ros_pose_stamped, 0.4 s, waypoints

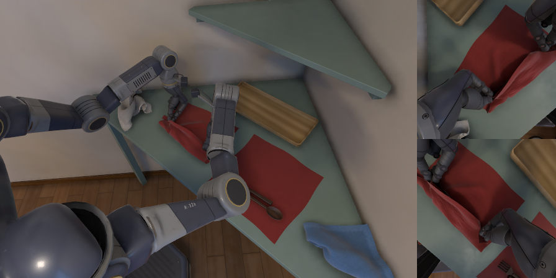R 517 -36 29, -67 0 -74, 73 20 -66, 0, tips 16 51 123, 24 49 125, 5 44 124, -10 43 56, -22 42 51. L 531 158 30, -67 1 -74, -73 21 65, 0, tips 14 -40 125, 23 -51 126, 3 -50 125, -10 -43 56, -22 -42 51. Base. Camera 158 -403 776, 42 42 -81, 66 -75 -5
right_pose: {position: {x: 0.5170, y: -0.0359, z: 0.0292}, orientation: {x: -0.590, y: -0.724, z: 0.227, w: 0.278}}
right_gripper: {position: 0.0000}
right_thumb: {thumb_x: 0.0156, thumb_y: 0.0509, thumb_z: 0.1233}
right_index: {index_x: 0.0237, index_y: 0.0495, index_z: 0.1255}
right_middle: {middle_x: 0.0053, middle_y: 0.0442, middle_z: 0.1238}
right_ring: {ring_x: -0.0101, ring_y: 0.0430, ring_z: 0.0559}
right_little: {little_x: -0.0218, little_y: 0.0417, little_z: 0.0508}
left_pose: {position: {x: 0.5312, y: 0.1576, z: 0.0301}, orientation: {x: 0.585, y: -0.728, z: -0.227, w: 0.277}}
left_gripper: {position: 0.0000}
left_thumb: {thumb_x: 0.0137, thumb_y: -0.0405, thumb_z: 0.1248}
left_index: {index_x: 0.0227, index_y: -0.0510, index_z: 0.1258}
left_middle: {middle_x: 0.0032, middle_y: -0.0502, middle_z: 0.1251}
left_ring: {ring_x: -0.0099, ring_y: -0.0434, ring_z: 0.0558}
left_little: {little_x: -0.0219, little_y: -0.0419, little_z: 0.0508}
base: {forward: 0.0000, left: 0.0000, turn_left: 0.000}

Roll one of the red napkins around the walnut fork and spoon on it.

right_pose: {position: {x: 0.5243, y: -0.0363, z: 0.0297}, orientation: {x: -0.589, y: -0.724, z: 0.227, w: 0.278}}
right_gripper: {position: 0.0075}
right_thumb: {thumb_x: 0.0158, thumb_y: 0.0323, thumb_z: 0.1240}
right_index: {index_x: 0.0237, index_y: 0.0591, index_z: 0.1247}
right_middle: {middle_x: 0.0054, middle_y: 0.0609, middle_z: 0.1246}
right_ring: {ring_x: -0.0100, ring_y: 0.0406, ring_z: 0.0626}
right_little: {little_x: -0.0209, little_y: 0.0395, little_z: 0.0567}
left_pose: {position: {x: 0.5375, y: 0.1579, z: 0.0288}, orientation: {x: 0.585, y: -0.728, z: -0.227, w: 0.277}}
left_gripper: {position: 0.0109}
left_thumb: {thumb_x: 0.0150, thumb_y: -0.0299, thumb_z: 0.1245}
left_index: {index_x: 0.0237, index_y: -0.0592, index_z: 0.1259}
left_middle: {middle_x: 0.0064, middle_y: -0.0628, middle_z: 0.1258}
left_ring: {ring_x: -0.0098, ring_y: -0.0406, ring_z: 0.0627}
left_little: {little_x: -0.0211, little_y: -0.0389, little_z: 0.0584}
base: {forward: 0.0001, left: -0.0001, turn_left: 0.000}
